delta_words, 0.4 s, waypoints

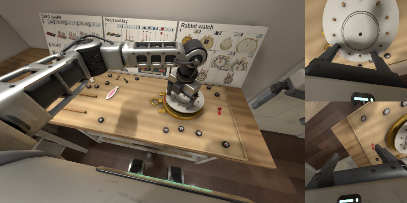R 375 258 154, 0 100 0, -90 0 45, 110. L 115 359 280, 0 100 0, 66 0 -75, 100. Base. Head 10 53. Camera 438, 0 80 60, 100 0 0

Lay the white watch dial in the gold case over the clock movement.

R right 1 tipaway 0 L down 18 near 1 tipaway 0 close 10 B500500500 E499499
